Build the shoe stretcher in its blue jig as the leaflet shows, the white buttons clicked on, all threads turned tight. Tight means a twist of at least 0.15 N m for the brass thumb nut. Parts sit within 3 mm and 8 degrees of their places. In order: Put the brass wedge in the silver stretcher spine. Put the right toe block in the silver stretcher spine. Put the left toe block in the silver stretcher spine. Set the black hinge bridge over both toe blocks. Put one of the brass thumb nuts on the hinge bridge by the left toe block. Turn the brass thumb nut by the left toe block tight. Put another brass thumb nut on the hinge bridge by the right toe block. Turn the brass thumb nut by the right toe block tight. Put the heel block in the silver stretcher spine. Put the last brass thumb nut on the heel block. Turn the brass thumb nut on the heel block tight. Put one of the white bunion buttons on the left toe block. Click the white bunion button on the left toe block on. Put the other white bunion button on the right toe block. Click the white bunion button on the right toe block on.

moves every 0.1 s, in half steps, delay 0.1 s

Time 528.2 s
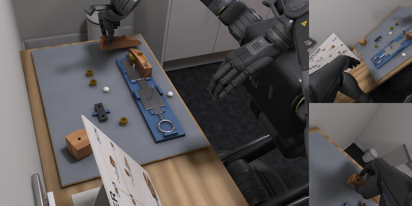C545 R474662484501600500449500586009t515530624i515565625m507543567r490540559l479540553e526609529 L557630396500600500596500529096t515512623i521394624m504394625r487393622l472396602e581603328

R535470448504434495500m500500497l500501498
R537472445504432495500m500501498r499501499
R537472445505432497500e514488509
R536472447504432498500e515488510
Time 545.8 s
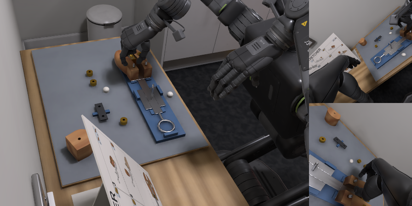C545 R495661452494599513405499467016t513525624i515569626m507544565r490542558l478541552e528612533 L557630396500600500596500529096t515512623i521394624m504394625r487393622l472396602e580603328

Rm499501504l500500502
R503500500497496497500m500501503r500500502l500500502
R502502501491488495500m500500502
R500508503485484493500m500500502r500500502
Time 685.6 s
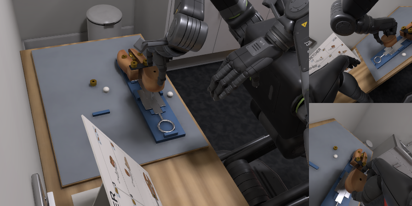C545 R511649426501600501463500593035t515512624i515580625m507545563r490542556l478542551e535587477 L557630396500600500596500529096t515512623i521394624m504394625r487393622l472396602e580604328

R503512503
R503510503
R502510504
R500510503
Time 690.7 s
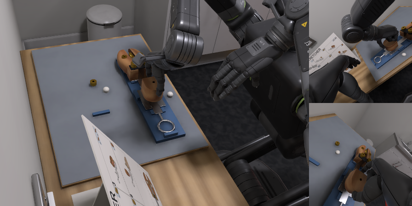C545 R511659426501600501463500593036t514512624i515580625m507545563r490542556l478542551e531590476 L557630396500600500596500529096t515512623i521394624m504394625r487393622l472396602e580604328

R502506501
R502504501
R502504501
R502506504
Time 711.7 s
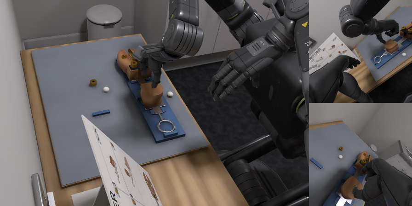C545 R506654428501600501448500586024t515520625i515574625m507544574r490540566l478539559e530591481 L557630396500600500596500529096t515512623i521394624m504394625r487393622l472396602e580604328

R420518538500416500500t500503500i500497500
R418520536499416502500t501514497i501488497m500500498r500501498l501500498
R418520536499414502500t500502500i500498500m501500500r501500500l501500500e483542605
R418520536499414502500t499496501i499505501m500500501r500500501e489546605
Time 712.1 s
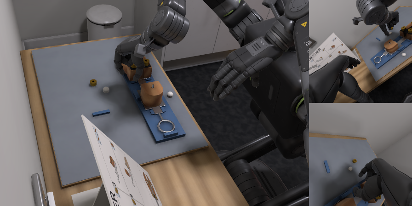C545 R491658434501600501412500548014t516526624i516566624m506544574r490540565l479539559e525595498 L557630396500600500596500529096t515512623i521394624m504394625r487393622l472396602e580604328

R421520536499416502500
R425520534499422502500l500500501
R431520531499430502500
R443522525499440502500
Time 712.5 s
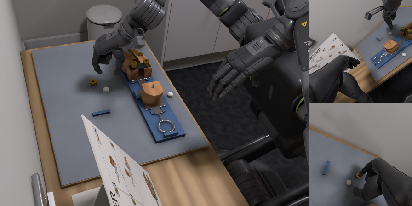C545 R476662440501600501400501496020t515522625i515571625m506544574r490540566l479539559e523605517 L557630396500600500596500529096t515512623i521394624m504394625r487393622l472396602e580603328

R456526518499454502500
R471528513499468502500e497530523
R485528506
R496522502499494502500
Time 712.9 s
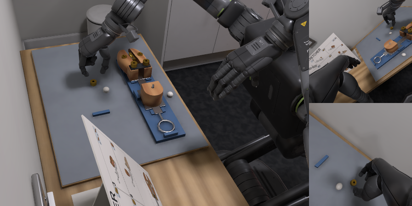C545 R466667444500600501407500464020t515522625i515571625m506544574r490540566l479539560e522613525 L557630396500600500596500529096t515512623i521394624m504394625r487393622l472396602e580604328

R503512500
hold
hold
hold
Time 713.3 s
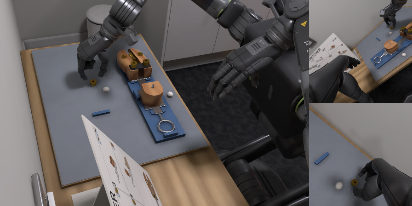C545 R466670444499600500408500461020t515522625i515571625m506544574r490540566l479539560e522615526 L557630396500600500596500529096t515512623i521394624m504394625r487393622l472396602e580604328

hold
hold
R501498498
hold
R503498497
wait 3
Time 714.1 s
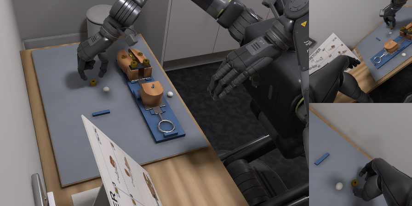C545 R466670444499600500408499461020t515522625i515571625m506544574r490540566l479539560e522615525 L557630396500600500596500529096t515512623i521394624m504394625r487393622l472396602e580604328

R502504501498492499500
R502512501498484499500
R502520501498482499500
R501522498500488500500
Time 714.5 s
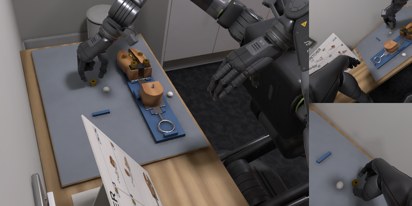C545 R466671444500600499410500456020t515522625i515571625m506544574r490540566l479539560e522616526 L557630396500600500596500529096t515512623i521394624m504394625r487393622l472396602e580604328

R501520498500494500500
R503514500
R503508500
hold
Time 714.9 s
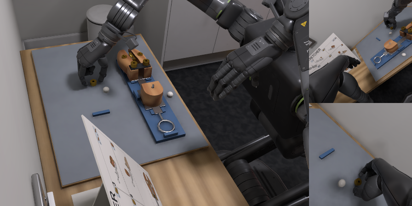C545 R466675444500600499412500452020t515522625i515571625m506544574r490540566l479539560e521618527 L557630396500600500596500529096t515512623i521394624m504394625r487393622l472396602e580604328

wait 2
Rt500505500i500497500
Rt500507500i500495500
Rt500507500i500495500
Rt500506500i500495500
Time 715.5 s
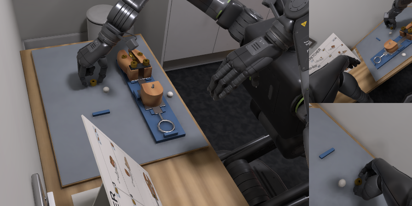C545 R466676444500600499412500452015t515526625i515568626m506544574r490540566l479539560e521619527 L557630396500600500596500529096t515512623i521394624m504394625r487393622l472396602e580604328

Rt500505500i500495500
Rt500505500i500494500
Rt500502499i500498499
Rt501506498i501494498m500500499r500500499l500500499
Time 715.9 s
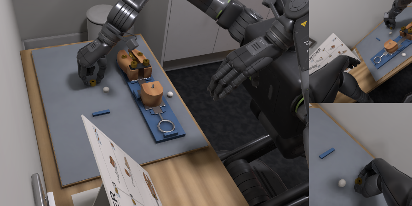C545 R466675444500600499412500452008t515531625i515564626m506544574r490540566l479539560e521619527 L557630396500600500596500529096t515512623i521394624m504394625r487393622l472396602e580604328

Rt501510497i501490497m500500497r500500497l500500497
Rt501513496i501489496l501500497
R503496500i502489497m500500497r500500497l501501497
R506486499500494500500m500500497r500500497l501501497
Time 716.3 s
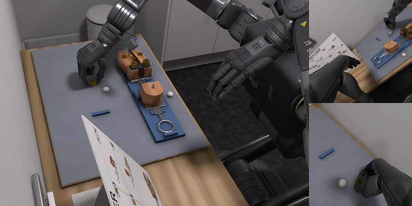C545 R466676444500600499412500452006t515532624i515562625m506544572r490540564l479539557e521619527 L557630396500600500596500529096t515512623i521394624m504394625r487393622l472396602e580604328

R510474498500486500500m500500497r500500497
R518468494500468500500i501488496m500500497r500500497l500500498e507498511
R529470490500450500500e505504512
R538474485500432500500m500500497r500501497l500501498e503514515
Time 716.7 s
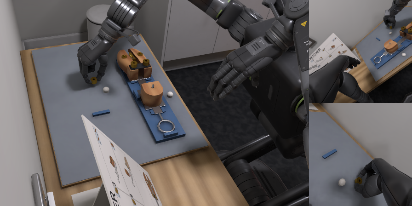C545 R467672443500600500417500444006t515533624i516563625m506544569r490540560l479540554e522618528 L557630396500600500596500529096t515512623i521394624m504394625r487393622l472396602e580604328

R545476483500420500500
R546476481500416500500m500500497r500501498l500501498
R548478483500412500500
R546478481500412500500t500511497m500501497r500501499l500501499
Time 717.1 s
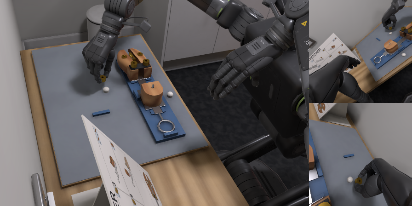C545 R475668440501600500452500412006t515533624i515562625m506544565r490541557l478541552e522622531 L557630396500600500596500529096t515512623i521394624m504394625r487393622l472396602e580603328

R548476483500412500500e479520472
R549476481500412500500e476510460
R549476481500412500500r499501499
R548476480500412500500
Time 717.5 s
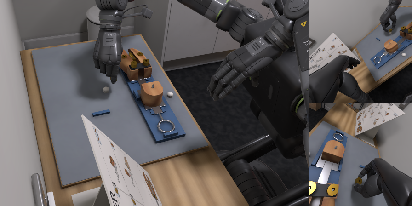C545 R483664437500600500507500400006t515533624i515562625m506545563r490542557l478542551e518626526 L557631396500600500596500529096t515512623i521394624m504394625r487393622l472396602e580604328

R549476481500412500500
R548478483501412498500e476500428
R548478483501414498500e480494427
R546476481500414500500e482490421
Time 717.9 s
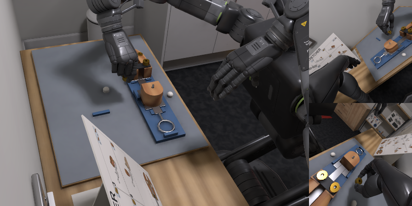C545 R492660434500600500560500420006t515532624i515562625m506545562r489542556l478542551e513628515 L557630396500600500596500529096t515512623i521394624m504394625r487393622l472396602e580603328

R549478481502414501500e483494416
R548476483502414501500e489490419
R548478483503416500500e495488421
R544478484500422500500e497486425
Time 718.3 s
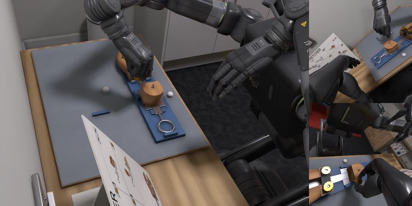C545 R501656430500600500594500465006t515532624i515562625m506545562r489542556l478542551e511626501 L557630396500600500596500529096t515512623i521394624m504394625r487393622l472396602e580604328

R540480486500430500500e507470441
R535486490500438500500e515448450
R529490490502450501500e522434461
R521500494502464501500e518454468
